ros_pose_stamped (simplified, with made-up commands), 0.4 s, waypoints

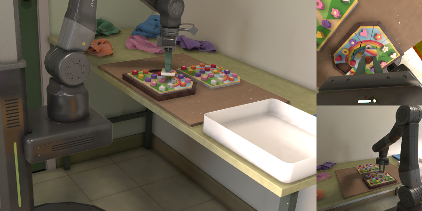R 445 -37 98, 0 -1 -100, -62 -79 1, 21. Base. Camera -519 -1417 632, 52 77 -38, 84 -54 4
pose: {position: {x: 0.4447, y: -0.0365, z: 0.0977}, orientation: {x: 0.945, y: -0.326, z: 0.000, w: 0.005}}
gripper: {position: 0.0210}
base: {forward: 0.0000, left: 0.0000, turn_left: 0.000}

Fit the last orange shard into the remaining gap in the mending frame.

pose: {position: {x: 0.4668, y: 0.0700, z: 0.0932}, orientation: {x: 0.761, y: -0.649, z: 0.000, w: 0.000}}
gripper: {position: 0.0120}
base: {forward: 0.0001, left: -0.0003, turn_left: 0.001}
